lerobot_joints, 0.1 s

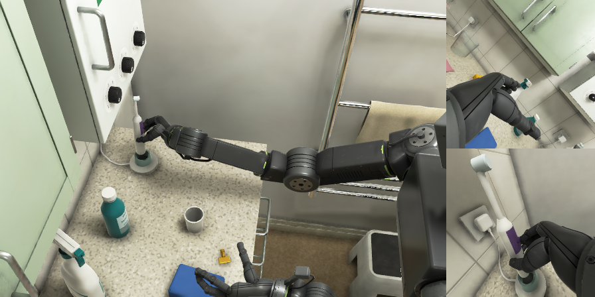R joints 56 4 -5 53 146 57 -67, 793 -304 132, 84 9 -53, 10 -99 0, 22, tips 13 19 105, 18 54 106, 3 53 105, -11 46 102, -23 49 92. L joints 16 20 -16 144 -3 -64 116, 502 121 273, 69 -72 4, -72 -69 2, 81, tips 13 10 103, 18 -89 104, 3 -89 105, -11 -90 102, -24 -88 86. Torso joints 690. Camera 429 585 1155, 10 -65 -76, -99 -15 0
{"right_j1.pos": 55.9, "right_j2.pos": 4.1, "right_j3.pos": -5.5, "right_j4.pos": 53.0, "right_j5.pos": 145.7, "right_j6.pos": 57.1, "right_j7.pos": -67.0, "right_grip.pos": 27, "right_thumb_x.pos": 12.7, "right_thumb_y.pos": 19.5, "right_thumb_z.pos": 104.6, "right_index_x.pos": 18.2, "right_index_y.pos": 54.4, "right_index_z.pos": 105.7, "right_middle_x.pos": 3.4, "right_middle_y.pos": 53.5, "right_middle_z.pos": 105.0, "right_ring_x.pos": -10.5, "right_ring_y.pos": 46.1, "right_ring_z.pos": 102.0, "right_little_x.pos": -23.1, "right_little_y.pos": 48.8, "right_little_z.pos": 91.5, "left_j1.pos": 16.0, "left_j2.pos": 19.6, "left_j3.pos": -16.3, "left_j4.pos": 143.7, "left_j5.pos": -2.5, "left_j6.pos": -64.4, "left_j7.pos": 116.2, "left_grip.pos": 100, "left_thumb_x.pos": 12.6, "left_thumb_y.pos": 10.3, "left_thumb_z.pos": 103.3, "left_index_x.pos": 17.8, "left_index_y.pos": -89.0, "left_index_z.pos": 104.3, "left_middle_x.pos": 3.3, "left_middle_y.pos": -89.5, "left_middle_z.pos": 105.3, "left_ring_x.pos": -10.6, "left_ring_y.pos": -90.1, "left_ring_z.pos": 102.1, "left_little_x.pos": -23.7, "left_little_y.pos": -87.9, "left_little_z.pos": 85.7, "t1.pos": 690.3}

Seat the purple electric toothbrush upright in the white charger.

{"right_j1.pos": 56.0, "right_j2.pos": 4.0, "right_j3.pos": -5.5, "right_j4.pos": 52.2, "right_j5.pos": 145.6, "right_j6.pos": 56.5, "right_j7.pos": -66.5, "right_grip.pos": 9, "right_thumb_x.pos": 13.9, "right_thumb_y.pos": 35.9, "right_thumb_z.pos": 100.4, "right_index_x.pos": 17.5, "right_index_y.pos": 44.4, "right_index_z.pos": 102.7, "right_middle_x.pos": 3.5, "right_middle_y.pos": 50.2, "right_middle_z.pos": 103.7, "right_ring_x.pos": -10.3, "right_ring_y.pos": 44.7, "right_ring_z.pos": 101.4, "right_little_x.pos": -23.1, "right_little_y.pos": 49.5, "right_little_z.pos": 91.5, "left_j1.pos": 16.0, "left_j2.pos": 19.6, "left_j3.pos": -16.3, "left_j4.pos": 143.7, "left_j5.pos": -2.5, "left_j6.pos": -64.4, "left_j7.pos": 116.2, "left_grip.pos": 100, "left_thumb_x.pos": 12.6, "left_thumb_y.pos": 10.3, "left_thumb_z.pos": 103.3, "left_index_x.pos": 17.8, "left_index_y.pos": -89.0, "left_index_z.pos": 104.3, "left_middle_x.pos": 3.3, "left_middle_y.pos": -89.5, "left_middle_z.pos": 105.3, "left_ring_x.pos": -10.6, "left_ring_y.pos": -90.1, "left_ring_z.pos": 102.1, "left_little_x.pos": -23.7, "left_little_y.pos": -87.9, "left_little_z.pos": 85.7, "t1.pos": 690.3}
